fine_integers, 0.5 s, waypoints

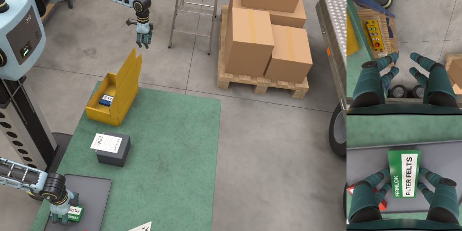R 395 -502 19, 0 0 -100, 0 100 0, 59, tips 19 -37 131, 19 38 131, -19 38 131, -19 -38 131. L 491 384 142, 5 -5 -100, 7 100 -5, 23, tips 19 20 131, 19 -19 131, -19 -19 131, -19 20 131. Base. Camera 789 -852 1135, -6 62 -78, 99 16 6
39512,-50224,1939,-10,-31389,-39,5896,1855,-3670,13073,1857,3847,13118,-1857,3819,13112,-1857,-3847,13099,49126,38362,14208,1040,30861,-790,2276,1852,1959,13114,1857,-1937,13084,-1857,-1927,13086,-1857,1975,13128,0,0,0

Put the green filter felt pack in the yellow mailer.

39509,-50171,4182,-13,-31394,-39,3440,1855,-1732,12689,1857,1108,12524,-1857,1062,12519,-1857,-1090,12502,49127,38365,14209,1042,30850,-793,2285,1852,2027,13118,1857,-1940,13077,-1857,-1930,13079,-1857,1993,13067,5,-1,2
